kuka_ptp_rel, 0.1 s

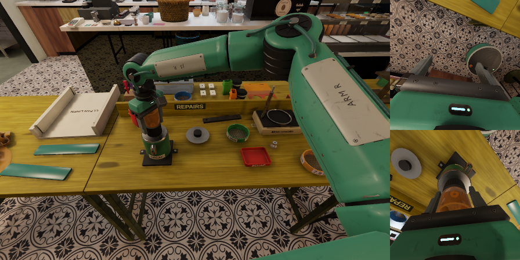R joints 108 5 -112 78 -67 75 23, 612 63 160, -2 0 -100, -69 72 1, 69. L joints -53 84 79 112 97 -115 18, 379 570 274, 0 0 -100, 0 -100 0, 110. Torso joints 581. Base. Head -10 44. Camera 135 -11 576, 71 -13 -70, -17 -99 0

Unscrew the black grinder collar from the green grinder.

R: PTP_REL {A1 0.68, A2 -0.40, A3 -1.10, A4 -0.05, A5 1.05, A6 -0.72, A7 11.02}
